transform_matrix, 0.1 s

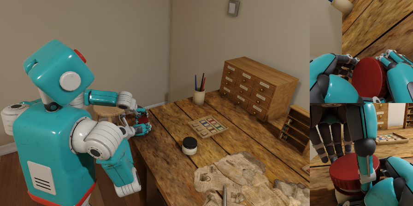R 410 -112 782, 85 22 -48, 32 -94 13, 53, tips 10 1 82, 13 63 83, 3 64 83, -8 63 81, -18 59 71. L 408 -110 810, 0 0 -100, -92 39 0, 50, tips 11 -3 82, 14 -63 82, 2 -62 83, -8 -56 81, -18 -59 72. Camera -308 -426 1403, 80 28 -54, 32 -95 -1
right matrix: 0.424 0.321 0.847 0.410 0.265 -0.938 0.223 -0.112 0.866 0.130 -0.483 0.782; gripper: 0.053; thumb: 0.010 0.001 0.082; index: 0.013 0.063 0.083; middle: 0.003 0.064 0.083; ring: -0.008 0.063 0.081; little: -0.018 0.059 0.071
left matrix: -0.386 -0.923 0.003 0.408 -0.923 0.386 -0.001 -0.110 -0.001 -0.003 -1.000 0.810; gripper: 0.050; thumb: 0.011 -0.003 0.082; index: 0.014 -0.063 0.082; middle: 0.002 -0.062 0.083; ring: -0.008 -0.056 0.081; little: -0.018 -0.059 0.072

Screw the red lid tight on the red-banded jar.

right matrix: 0.424 0.322 0.846 0.410 0.267 -0.938 0.223 -0.112 0.865 0.131 -0.483 0.783; gripper: 0.038; thumb: 0.010 0.024 0.079; index: 0.014 0.050 0.083; middle: 0.003 0.057 0.083; ring: -0.008 0.060 0.080; little: -0.019 0.059 0.071
left matrix: -0.728 -0.686 -0.003 0.408 -0.686 0.728 -0.001 -0.110 0.003 0.001 -1.000 0.809; gripper: 0.035; thumb: 0.010 -0.024 0.080; index: 0.013 -0.049 0.083; middle: 0.003 -0.055 0.082; ring: -0.008 -0.055 0.080
